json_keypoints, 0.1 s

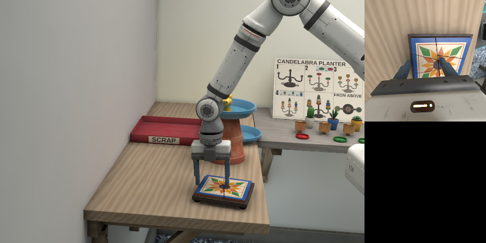R 531 -168 37, -8 2 -100, -96 25 8, 76. Camera 730 1121 597, -8 -96 -28, -100 7 3
{"arm": {"points": [540.2, -171.3, 156.6, 577.0, -180.5, 33.0, 484.1, -156.1, 41.0]}}

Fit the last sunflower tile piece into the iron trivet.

{"arm": {"points": [539.8, -170.5, 163.3, 579.0, -180.4, 39.5, 481.3, -154.7, 48.0]}}
